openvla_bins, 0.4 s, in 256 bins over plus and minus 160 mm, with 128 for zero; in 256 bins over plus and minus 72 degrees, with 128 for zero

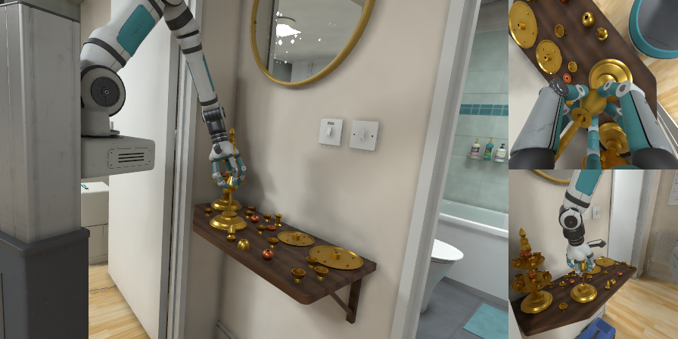R -82 49 1065, 25 97 -1, -51 14 85, 34, tips 0 -26 146, 23 -8 145, 14 21 146, -15 20 145, -24 -8 146. Base. Camera 384, 9 -98 -16

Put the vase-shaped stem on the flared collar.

124 172 135 128 128 128 32 128 128 127 128 128 129 128 127 128 127 128 128 128 129 128 128 128 128
